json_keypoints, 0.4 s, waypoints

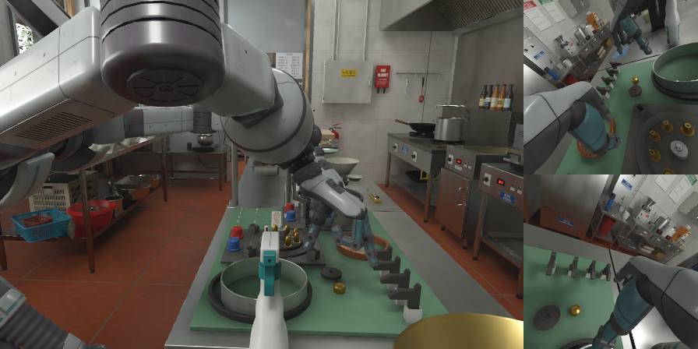R 759 -147 136, 0 0 -100, 80 -60 0, 85, tips 21 -14 152, 22 129 153, 8 54 93. L 798 140 117, 0 -3 -100, -51 86 -3, 18, tips 22 -32 153, 23 -85 155, 9 -55 85. Camera 530 -848 466, 8 97 -22, 100 -9 1
{"right": {"points": [758.9, -146.9, 255.6, 717.1, -115.3, 135.5, 801.1, -178.8, 135.7], "thumb": [21.2, -14.1, 151.5], "index": [21.9, 129.2, 152.9], "middle": [8.4, 54.0, 93.4]}, "left": {"points": [798.0, 143.3, 237.3, 788.3, 156.3, 116.9, 807.9, 123.3, 117.9], "thumb": [21.9, -31.5, 153.5], "index": [22.6, -85.1, 154.9], "middle": [8.9, -55.4, 85.1]}}

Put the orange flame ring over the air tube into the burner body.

{"right": {"points": [758.0, -147.0, 256.3, 716.6, -114.8, 136.0, 800.7, -179.1, 136.5], "thumb": [21.2, -14.3, 151.5], "index": [21.5, 129.3, 152.2], "middle": [8.4, 54.0, 93.2]}, "left": {"points": [899.2, 127.5, 216.4, 890.7, 145.8, 96.3, 907.6, 108.7, 96.4], "thumb": [22.1, -29.3, 153.4], "index": [22.2, -87.1, 154.9], "middle": [8.9, -53.8, 92.1]}}
